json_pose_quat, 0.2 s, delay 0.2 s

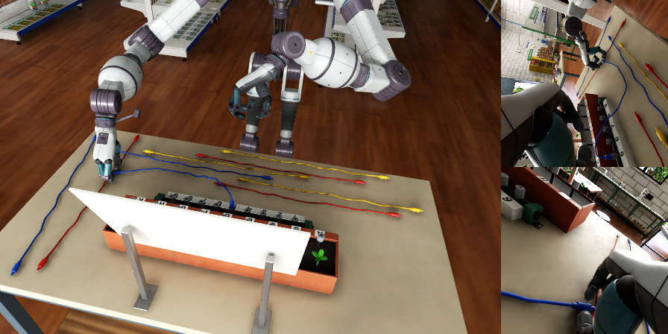R 789 -441 2, 1 1 -100, 99 12 1, 10, tips 24 37 133, 26 79 135, 9 55 93. L 690 13 245, 62 17 -77, -27 96 0, 13, tips 24 -35 133, 26 -82 135, 9 -55 93. Base. Camera 1590 176 861, -74 -13 -66, -20 98 4
{"right": {"position": [0.789, -0.441, 0.002], "rotation": [0.000, 0.664, 0.748, 0.005], "gripper": 0.010, "thumb": [0.024, 0.037, 0.133], "index": [0.026, 0.079, 0.135], "middle": [0.009, 0.055, 0.093]}, "left": {"position": [0.690, 0.013, 0.245], "rotation": [0.339, -0.128, 0.931, 0.044], "gripper": 0.013, "thumb": [0.024, -0.035, 0.133], "index": [0.026, -0.082, 0.135], "middle": [0.009, -0.055, 0.093]}, "base": [0.000, 0.000, 0.000]}

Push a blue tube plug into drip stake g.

{"right": {"position": [0.790, -0.441, -0.004], "index": [0.026, 0.080, 0.136]}, "left": {"thumb": [0.024, -0.034, 0.133], "index": [0.026, -0.082, 0.136], "middle": [0.009, -0.055, 0.092]}}
